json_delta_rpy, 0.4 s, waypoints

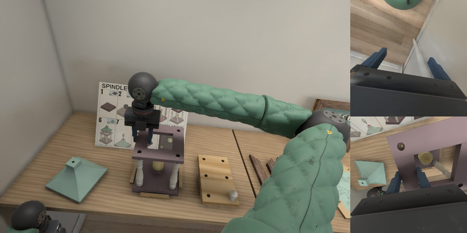R 587 -199 1064, 0 0 -100, -16 -99 0, 40. L 429 150 677, 0 0 -100, 0 100 0, 110. Camera 108 -199 1528, 79 -17 -59, -13 -98 12

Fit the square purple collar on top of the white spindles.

{"right": {"position": {"x": -1.0, "y": -0.3, "z": -14.8}, "rotation": {"roll": -0.1, "pitch": 0.0, "yaw": 0.0}, "grip": 0.28}, "left": {"position": {"x": -0.1, "y": 0.0, "z": 0.1}, "rotation": {"roll": -0.1, "pitch": -0.1, "yaw": 0.0}}}
